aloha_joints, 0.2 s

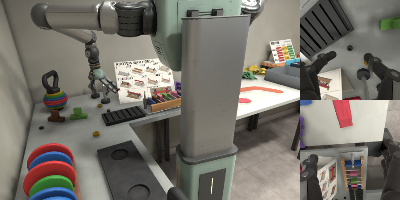R joints 126 56 -132 115 -71 13 -45, 476 -332 261, 1 0 -100, -99 -16 -1, 126, tips 0 -75 145, 23 74 147, 0 74 147, -23 74 147. L joints 104 66 -125 110 -68 3 13, 438 376 144, -5 -6 -100, 47 88 -8, 55, tips 0 37 145, 23 -102 130, 0 -35 147, -23 -103 129. Torso joints 904. Base. Camera -686 367 548, 89 -23 -39, -26 -96 -4
[1.822, 1.152, -2.176, 1.911, -1.180, 0.053, 0.235, 0.44, 0.000, 0.037, 0.145, 0.023, -0.102, 0.130, 0.000, -0.035, 0.147, -0.023, -0.103, 0.129, 2.199, 0.969, -2.301, 2.001, -1.246, 0.221, -0.787, 1.00, 0.000, -0.075, 0.145, 0.023, 0.074, 0.147, 0.000, 0.074, 0.147, -0.023, 0.074, 0.147, 0.904, 0.000, 0.000, 0.000]

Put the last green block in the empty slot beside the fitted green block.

[1.814, 1.240, -2.177, 1.819, -1.182, 0.061, 0.168, 0.44, 0.000, 0.037, 0.145, 0.023, -0.102, 0.130, 0.000, -0.035, 0.146, -0.023, -0.102, 0.129, 2.198, 0.968, -2.301, 2.000, -1.247, 0.221, -0.787, 1.00, 0.000, -0.075, 0.145, 0.023, 0.074, 0.147, 0.000, 0.074, 0.147, -0.023, 0.074, 0.147, 0.904, 0.000, 0.000, 0.000]
